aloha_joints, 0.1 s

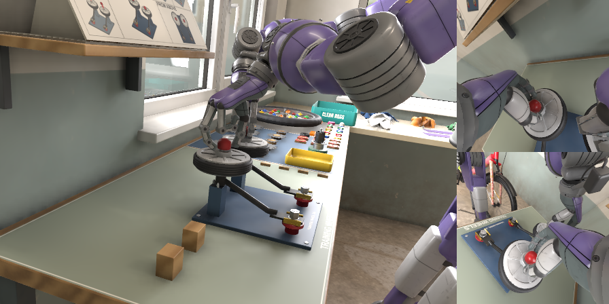R joints 65 26 -70 64 99 -73 -83, 456 -76 165, -1 0 -100, -32 95 0, 38, tips 15 20 125, 24 73 126, 6 73 125, -10 40 66. L joints 48 17 -63 93 6 -104 98, 457 74 167, 0 -1 -100, -72 -70 1, 38, tips 15 -21 124, 24 -73 125, 6 -73 126, -10 -40 66. Torso joints 534. Base. Camera 231 756 349, 29 -92 -27, -94 -33 10
[0.837, 0.289, -1.099, 1.615, 0.098, -1.816, 1.714, 0.39, 0.015, -0.021, 0.124, 0.024, -0.073, 0.125, 0.006, -0.073, 0.126, -0.010, -0.040, 0.066, 1.129, 0.461, -1.213, 1.110, 1.723, -1.272, -1.452, 0.39, 0.015, 0.020, 0.125, 0.024, 0.073, 0.126, 0.006, 0.073, 0.125, -0.010, 0.040, 0.066, 0.534, 0.000, 0.000, 0.000]

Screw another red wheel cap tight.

[0.841, 0.218, -1.074, 1.533, 0.073, -1.912, 1.814, 0.40, 0.015, -0.021, 0.124, 0.023, -0.073, 0.125, 0.006, -0.073, 0.126, -0.010, -0.040, 0.066, 1.164, 0.398, -1.226, 1.002, 1.740, -1.382, -1.622, 0.40, 0.015, 0.020, 0.125, 0.024, 0.073, 0.126, 0.006, 0.073, 0.125, -0.010, 0.041, 0.066, 0.534, 0.000, 0.000, 0.000]
